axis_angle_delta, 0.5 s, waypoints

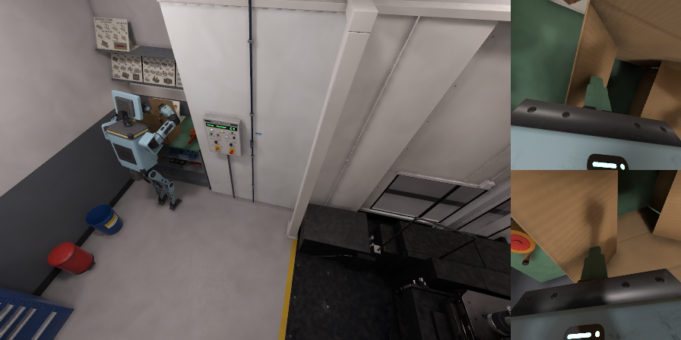R 549 24 1126, 32 21 -92, -15 97 16, 0. L 529 279 1123, 36 -8 -93, 16 -98 15, 0. Base. Camera -1013 -1786 2589, 61 25 -75, 38 -92 0

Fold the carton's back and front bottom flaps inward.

right position: 2.6 2.3 6.8; rotation: 0.99 0.16 -0.01 8.5
left position: -0.4 -1.9 6.7; rotation: -0.99 -0.16 0.00 8.3
base: 0.0 0.0 0.0
